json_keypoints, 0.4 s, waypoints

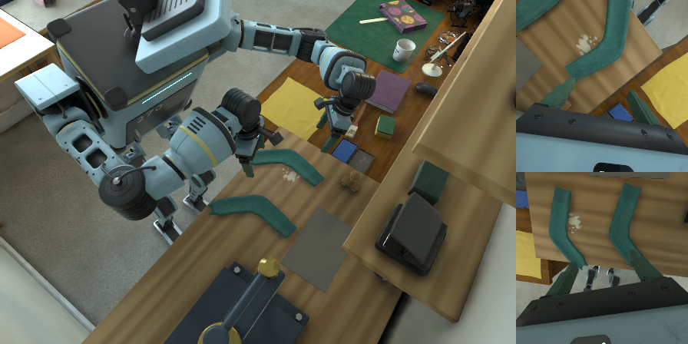R 454 56 1034, 15 12 -98, 45 -89 -4, 91. L 519 298 977, -12 -28 -95, -70 71 -11, 95. Base. Camera 810 -354 1827, -34 41 -85, 72 69 4
{"right": {"points": [435.7, 41.2, 1151.3, 429.0, 105.2, 1035.8, 478.9, 6.1, 1031.3]}, "left": {"points": [534.3, 331.1, 1091.1, 479.2, 338.5, 970.1, 559.5, 257.2, 983.3]}, "base": [0.0, 0.0, 0.000]}

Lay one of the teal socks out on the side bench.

{"right": {"points": [394.0, 89.7, 1117.4, 384.0, 154.6, 1004.5, 453.0, 78.0, 1001.5]}, "left": {"points": [549.2, 293.2, 1093.4, 510.8, 320.7, 970.4, 560.6, 224.3, 981.6]}}
